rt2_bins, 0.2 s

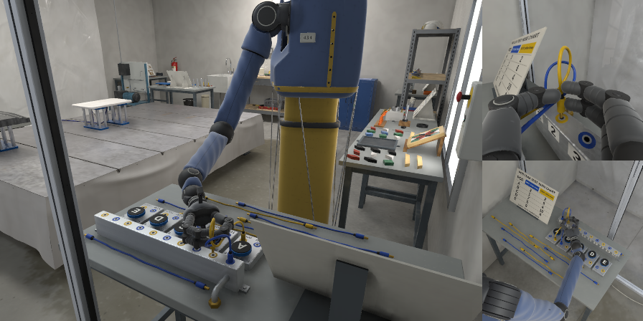R 951 -298 128, 88 47 0, 47 -88 -5, 2, tips 0 -14 158, 15 7 161, -15 14 160. Base. Camera 1641 -109 605, -93 -15 -34, -16 99 0

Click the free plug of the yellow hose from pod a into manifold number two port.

0 130 129 126 128 128 128 254 128 128 128 128 128 128 128 128 128 128 128 128
